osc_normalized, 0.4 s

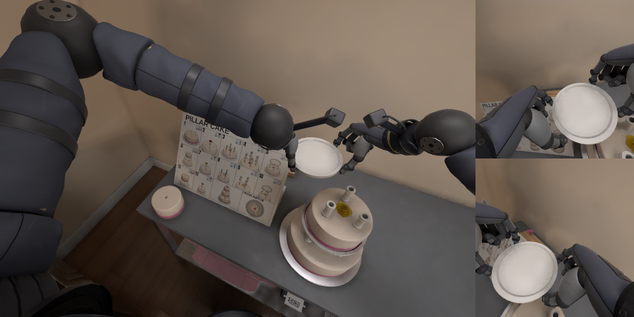R 544 -134 335, -6 32 -95, 98 19 0, 43, tips 13 7 124, 14 85 125, 6 44 70, -10 41 62, -21 39 57. L 520 -17 335, 7 -32 -94, -98 -20 0, 43, tips 13 -7 124, 13 -86 125, 6 -44 70, -10 -41 62, -21 -40 56. Base. Head 15 49. Camera 126 20 745, 63 17 -75, 26 -97 0

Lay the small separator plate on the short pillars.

[-0.080, -0.120, -0.029, 0.005, -0.002, 0.037, 0.42, 0.000, 0.000, 0.000, 0.000, 0.000, 0.000, 0.000, 0.000, 0.000, 0.000, 0.000, 0.000, 0.000, 0.000, 0.000, -0.100, -0.124, -0.027, 0.005, 0.002, 0.032, 0.18, 0.000, 0.000, 0.000, 0.000, 0.000, 0.000, 0.000, 0.000, 0.000, 0.000, 0.000, 0.000, 0.000, 0.000, 0.000, 0.000, 0.000, 0.000, 0.000, 0.000]
